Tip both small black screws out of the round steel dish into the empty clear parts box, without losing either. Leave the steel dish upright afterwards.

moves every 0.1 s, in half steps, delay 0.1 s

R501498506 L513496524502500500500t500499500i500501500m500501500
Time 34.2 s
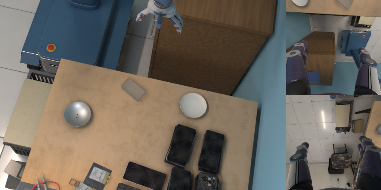C567 R357794428500600500598500479126t500425646i512574647m488574647e374707508 L537820453503600509402501522126t500575645i512426647m488426647e574747522

L511476509496500498500t500488500i500512500m500512500
L506490515495502493500
L499488506485506488500t500489500i500511500m500511500
L499484494480510483500t500493499i500510499m500510499
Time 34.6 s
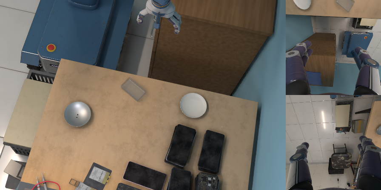C567 R356793428500600500598500479126t500425646i512574647m488574647e374707508 L535817449508600502403508523108t500563646i512438647m488438647e571735520

L492486487476514481500t500494500i500511500m500511500
L484492482476516479500t500494500i500511500m500511500
L479500477479520477500t500494500i500512500m500512500
L477506475483524478500t500493500i500512500m500512500
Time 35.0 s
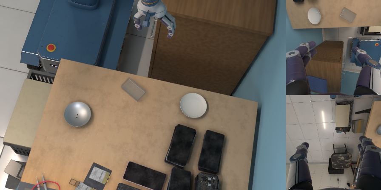C567 R357793428500600500598500479126t500425646i512574647m488574647e374707508 L531815442523596484409527531089t500556646i512450647m488450647e559716512

L473516472484528480500t500492500i500512500m500512500
L471524470486528480500t500492500i500512500m500512500
L470530468488530480500t500491500i500512500m500512500
L466536466492532481500t500491500i500512500m500512500
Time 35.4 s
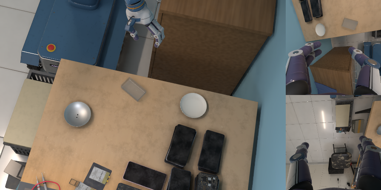C567 R357793428500600500598500479126t500425646i512574647m488574647e374707508 L524820433533589469423544545066t500547646i512464647m488464647e537704498

L462542465494532483500t500491500i500512500m500512500
L460548465494534483500t500489500i500512500m500512500
L456552462494534485500t500488500i500512500m500512500
L452554464496534485500t500488500i500505500m500505500
